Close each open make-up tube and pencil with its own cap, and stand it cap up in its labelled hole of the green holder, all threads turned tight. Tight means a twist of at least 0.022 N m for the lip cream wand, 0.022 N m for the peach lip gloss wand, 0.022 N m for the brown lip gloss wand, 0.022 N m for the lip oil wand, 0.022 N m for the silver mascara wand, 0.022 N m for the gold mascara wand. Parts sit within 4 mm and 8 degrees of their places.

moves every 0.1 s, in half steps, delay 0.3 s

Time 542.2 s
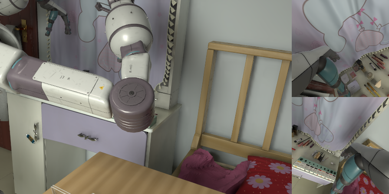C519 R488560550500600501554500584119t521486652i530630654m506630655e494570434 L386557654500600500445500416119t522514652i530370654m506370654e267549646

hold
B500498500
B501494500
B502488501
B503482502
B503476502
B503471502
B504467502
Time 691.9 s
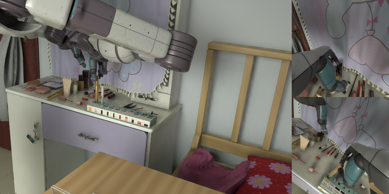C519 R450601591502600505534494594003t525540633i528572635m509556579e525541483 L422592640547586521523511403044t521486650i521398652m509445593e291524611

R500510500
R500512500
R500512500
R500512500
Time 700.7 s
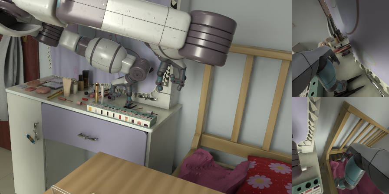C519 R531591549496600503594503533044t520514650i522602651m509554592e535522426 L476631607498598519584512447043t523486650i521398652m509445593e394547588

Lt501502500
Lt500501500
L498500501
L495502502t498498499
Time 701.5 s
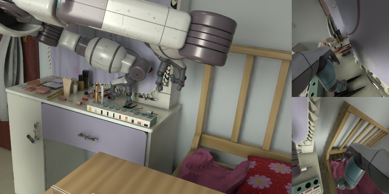C519 R531591549495600503594503533044t520514650i522602651m509554592e535522426 L475631608498598519584512447043t523486650i521398652m509445593e393547589

L474500516t499503502
L477500517t499503502
L477500517
L476502515t500501500
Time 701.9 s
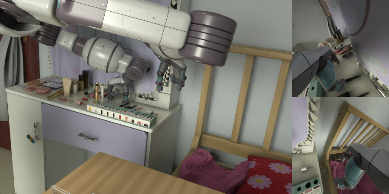C519 R531591549495600503594503533044t520514650i522602651m509554592e535522426 L471632610498598519584512447040t519483648i521398652m509445593e390548591

L477502512
L481504511e485494511
L488502508
L493502505t499499500
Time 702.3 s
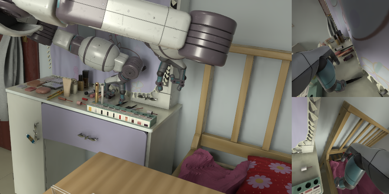C519 R531591549495600503594503533044t520514650i522602651m509554592e535522426 L467631613498598519584512447043t519485649i521398652m509445593e385548594

Lt499498499
Lt499497499
L501498502t500496499
L501494502t499496499
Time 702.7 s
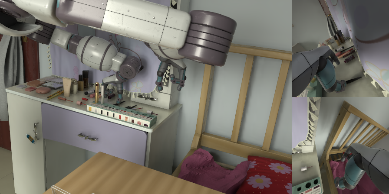C519 R531591549495600503594503533044t520514650i522602651m509554592e535522426 L464631614498598519584512447043t519485649i521398652m509445593e382547596

L500490500t498496499
L500490500t500502501
Lt501504502
Lt502505502
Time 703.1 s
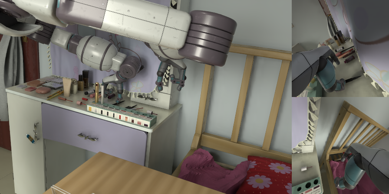C519 R531591549495600503594503533044t520514650i522602651m509554592e535522426 L464631614498598519584512447038t518480648i521398652m509445593e382547596

Lt501504502
Lt501503501
hold
Lt503500498i501502496
L501500497t503496492i502505490
L502500495497500499500t504492486i503508486
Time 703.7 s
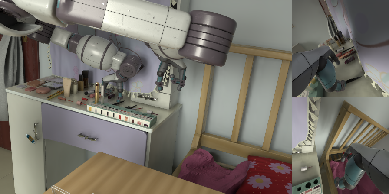C519 R531591549495600503594503533044t520514650i522602651m509554592e535522426 L464630614498598519584512447043t519485650i521398652m509445593e382546596

L502500490495500498500t503490485i503509488
L504502489491502500500t502489490i502509493
L504502485489502500500t501489496i502510498
L506502484489502500500t500491499i501510500
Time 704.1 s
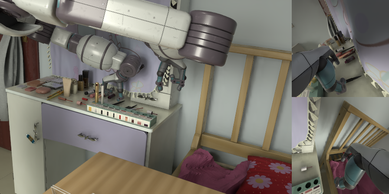C519 R531591549495600503594503533044t520514650i522602651m509554592e535522426 L465630614498598518584511447034t523480640i524406640m509445593e382546596

L507502482490502498500i501505500
L508502483490502498500i501505500
L506502484488500499500t500496500i500504500
L506502484489500500500t500502500i500501500
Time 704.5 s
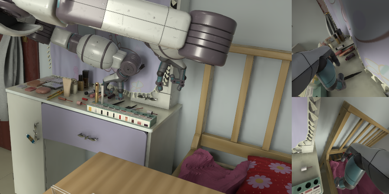C519 R531591549495600503594503533044t520514650i522602651m509554592e535522426 L466630611499599511584507446016t524468634i526418636m509445593e382547596

L506504484489502500500t500500499i500504499m500500499
L505502487491502500500t500501500i500501500m499500500
L504504489493500499500t500496500i500501500
L501506493t500496500m500500501
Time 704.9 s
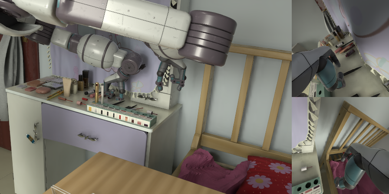C519 R531591549496600503594503533044t520514650i522602651m509554592e535522426 L467631607499600504583503445012t524466634i526421636m509445593e382548596

L501508497t500498499i500502499m501500500
L500506500t500501500i500500499
L500506500t500499500i500499500
L500506500t500498499i500502499m500500499
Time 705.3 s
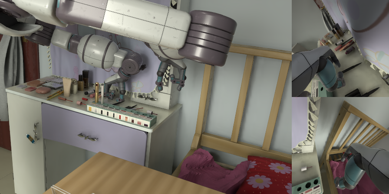C519 R531591549495600503594503533044t520514650i522602651m509554592e535522426 L468632605500600500583500445008t524463633i526423635m508445593e382549595

Lt501494498i501505498m500501496
L500502500t500500501i500500501m499500500
Lt500500501
hold
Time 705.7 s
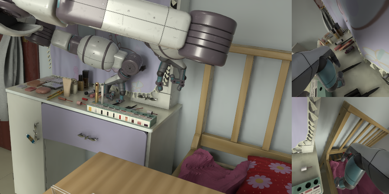C519 R531591549495600503594503533044t520514650i522602651m509554592e535522426 L468633605500600500583500445007t524462633i527424634m509445592e382549595

hold
L500502500500502500500i500499500
L500504500e502494504
L500506500498502501500
L500506500
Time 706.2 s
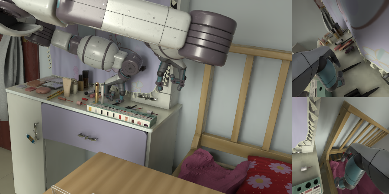C519 R531591549495600503594503533044t520514650i522602651m509554592e535522426 L468633605500600500583500445006t525461633i526423636m508445592e382550595

L502508499
L500510500
L500510500
L500508500
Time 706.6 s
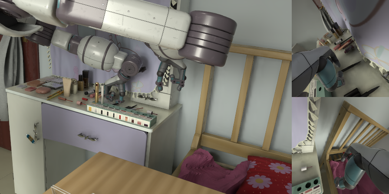C519 R531591549495600503594503533044t520514650i522602651m509554592e535522426 L468634605500600499582500443006t524461633i526422636m508445592e383549595

L502510499
L500510500
L500510500
L500506500502498499500
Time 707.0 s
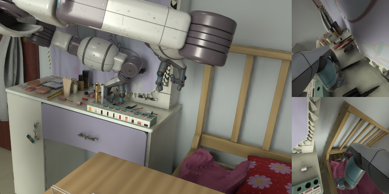C519 R531591549496600503594503533044t520514650i522602651m509554592e535522426 L468636605500600499582500443006t524461633i526422636m508445592e383550594

L500506500
L500506500
hold
hold
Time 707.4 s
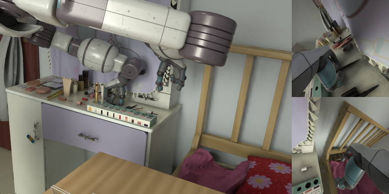C519 R531591549495600503594503533044t520514650i522602651m509554592e535522426 L468638605500600500583500444006t524461633i526422636m508445592e383551594

L500500500
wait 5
Lt500496500i500504500
Lt499495500i500505500
Lt500495500
Lt500497500i501505500
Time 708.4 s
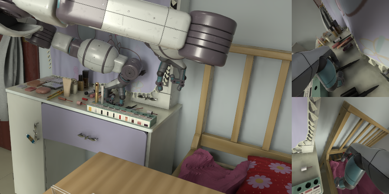C519 R531591549495600503594503533044t520514650i522602651m509554592e535522426 L468638605500600500583500444006t524461633i527422635m508445592e383551593

Lt500497500i501505500
Lt500497500i501505500
Lt500497500i500505500
Lt500499498i500502498
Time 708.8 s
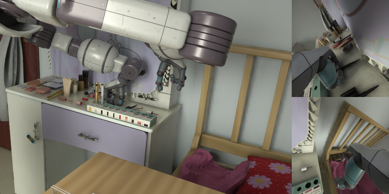C519 R531591549495600503594503533044t520514650i522602651m509554592e535522426 L468638605500600500583500444000t524456633i527427636m508445592e383551593

L500502500t500498498i500502498m500500497
Lt501496498i501504498m500500496
L500502500
Lm500500497
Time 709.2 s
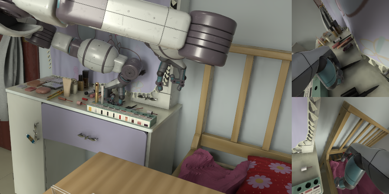C519 R531591549495600503594503533044t520514650i522602651m509554592e535522426 L468638605500600500583500444000t524455633i527431636m508445592e383551593

L500504500
L500504500
hold
hold
R494496501500502500500 L498494501498502501500
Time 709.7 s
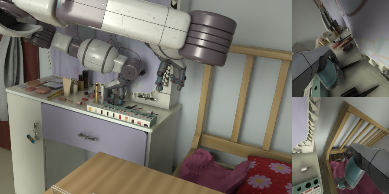C519 R531591549496600503594503533044t520514650i522602651m509554592e535522426 L468638605500600500583500444000t524454633i528431636m508445588e383551593

R482492499500504500500 L496482500
R465486500500510500500 L486462504494508501500
R450482500501514502500 L475446507489516500500t501496498i501505497m500500498
R436478504499518503500 L459440516483524501500e440460548
R429478507499520503500 L449444518478528501500t501494498i501506497m501500497e433442556
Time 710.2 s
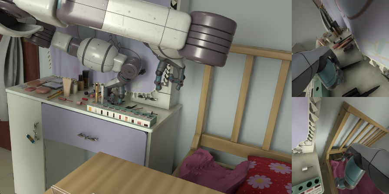C519 R529590549496600503595503532044t520514650i522602651m509554592e535522426 L467636605500600499582500443000t524454633i528431636m508445587e383551594

R427484513498522501500 L443450519474532501500e430420559
R429490516499524503500 L442452517473532499500t501493497i501507496m500500497e431410557
R432494524497524503500 L442456517473532499500e424424547
R433500527497522503500 L440460518472532497500t501492496i501509495m500500497e416450537
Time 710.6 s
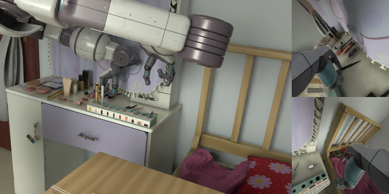C519 R516586550495600505598504519044t520514650i522602651m509554592e535524433 L459625607498599488572493431000t524454633i528431636m509445585e372543603

R438506534496522502500 L441460520472532495500
R440514538497522503500e489516593 L440462518472532495500i502509495m500499497
R443520543497524503500e490496596 L442464517473532492500
R449522547499524503500e489478599 L443466519472532491500
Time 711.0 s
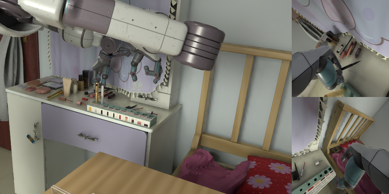C519 R503585554494600505600506503044t520514650i522602651m509554592e535529448 L447616609495596471554478419000t524454633i527431636m509445582e357529612

R453528552499522503500e485476599 L442470517471530489500
R455534557497522503500e481476600 L442472517473528488500
R458540563497522503500e476476603 L442472517472528486500
R459546566499522503500e470478601 L442476517472528486500e411506498
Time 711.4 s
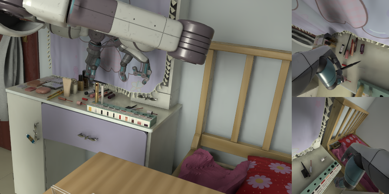C519 R493588562493600505599508489044t520514650i522602651m509554592e532530467 L437609612492590457536462415000t524454633i528432636m509444579e338524617

R465552570499522503500e463500593 L442478517471526484500e415512492
R468558576499524503500e454526588 L442480517471524484500
R472568580499524503500e446544585 L440480518472524482500
R474574584499522503500e442548581 L441486515472524482500
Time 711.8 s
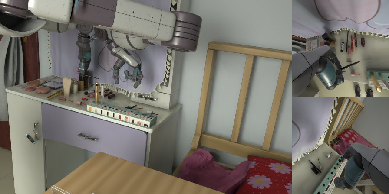C519 R483597575492600505595509472044t520514650i522602651m509554592e528526487 L423603614490580441512442420000t524454633i528432636m509444579e321523617

R479578581499520503500e442548572 L442486517471524480500
R484576573501516502500e444544562 L442488517470522481500
R489570553501512502500e454540544 L441492515469520479500
R494554536502508499500e466528528 L443490514471518478500
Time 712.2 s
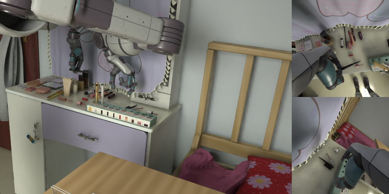C519 R478611592491599505589511456044t520514650i522602651m509554592e517532504 L412599617488569428491427432000t524454633i528432636m509444579e305524615

R498534516 L441492515470518476500
R500518504 L442496513470518476500
L445498514472516477500
L453498512475512478500
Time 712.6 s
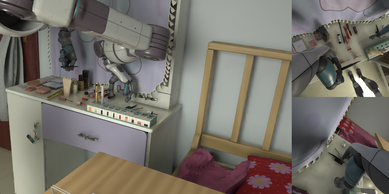C519 R476624602490599505585511449044t520514650i522602651m509554592e507540514 L400596619486555418471418450000t524454633i528432636m509444579e294526612

R502502499 L463500510480508485500
L476502506487506490500
hold
L498500501
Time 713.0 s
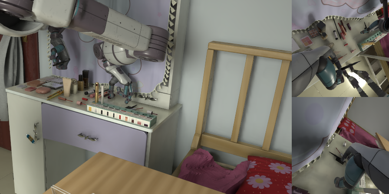C519 R475625602491599506585511449044t520514650i522602651m509554592e506541515 L390595622485543411455417467000t524454633i528432636m509444579e287530608

hold
hold
hold
R500500500500502500500
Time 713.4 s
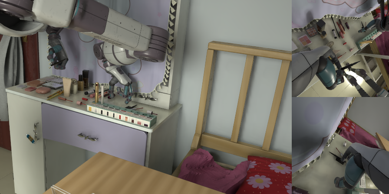C519 R476625602491599506585511449044t520514650i522602651m509554592e506541515 L387595622484539409450417473000t524454633i528431636m509444579e286531608

R504504498501504502500
R504508500501504502500
R504512500
R500512500
R500512500
R498510501
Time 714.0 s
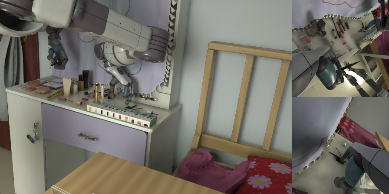C519 R476626602490599506584512448044t520514650i522602651m509554592e507542514 L387595622484539409451417473000t524454633i528431636m509444579e286531608

R500506500
R500506500
hold
R500506500
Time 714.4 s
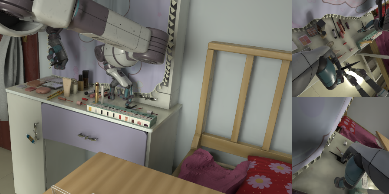C519 R476628602490599506584512447044t520514650i522602651m509554592e506543514 L387595622484539409451417473000t524454633i528431636m509444579e286531608

R500504500 Lt502493497i502510494
R500504500
hold
hold
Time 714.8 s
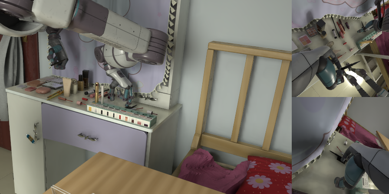C519 R476629602490599507584512448044t520514650i522602651m509554592e506544514 L387595622484539409451417473000t524454633i528431636m509444579e286531608

R498502501
R493502503499502498500
R488500508
R483500510
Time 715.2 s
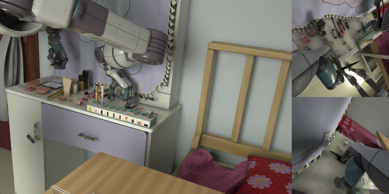C519 R476630602490599506584512448044t520514650i522602651m509554592e506544514 L387595622484539409451417473000t525454633i529432636m509444579e286531608

R480500513
R475500513
R476500515e485498520
R476500515e487496519
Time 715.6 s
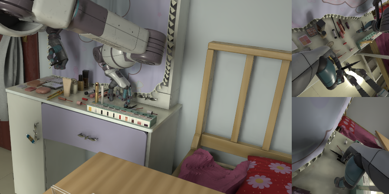C519 R474630603491599506584511447044t520514650i522602651m509554592e504545516 L387595622484539409451417473000t525454633i529432636m509444579e286531608

R476500515
R477500512
R483500510
R486500508
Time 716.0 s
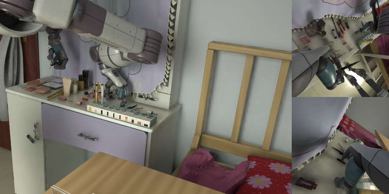C519 R469630606491599506584511447044t520514650i522602651m509554592e501545520 L387595622484539409451417473000t525454633i529432636m509444579e286531608

R490500507
hold
R498500501
hold
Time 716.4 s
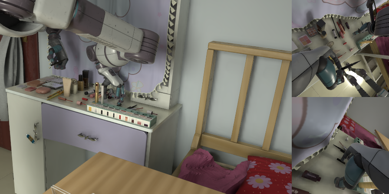C519 R466630608491599506584511447044t520514650i522602651m509554592e498545522 L387595622484539409451417473000t525454633i529432636m509444579e286531608

R500496500
R500492500
R500490500
R500492500
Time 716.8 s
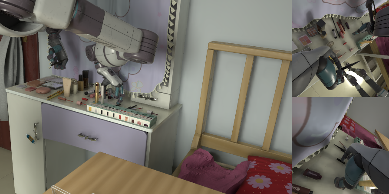C519 R465630609491599506584511447044t520514650i522602651m509554592e497545523 L387595622484539409451417473000t525454633i529432636m509444579e286531608

hold
hold
hold
R502500499t502500499i500498497
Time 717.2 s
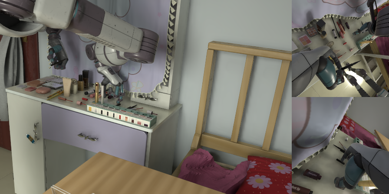C519 R465628608491599506584511447044t520514650i522602651m509554592e498545523 L387595622484539409451417473000t525454633i529432636m509444579e286531608

R504500498t503503494i501495491
R507502495497502499500t503507487i502492486
R509502491497502497500t503510485i503491488
R511502491496502495500t501511489i502491493
R513502490497502493500t501511495i502490498
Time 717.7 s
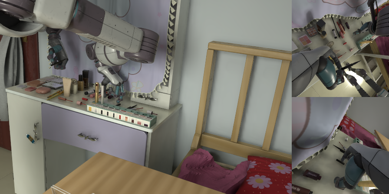C519 R465628608491599506584511447043t521514650i522601649m509554592e498545523 L387595622484539409451417473000t525454633i529432636m509444579e286531608

R513502490497504493500t500509498i501491499
R513502490496504495500
R513502490496504495500i500495500
R513502490496502495500t501504500i501495500e501492502
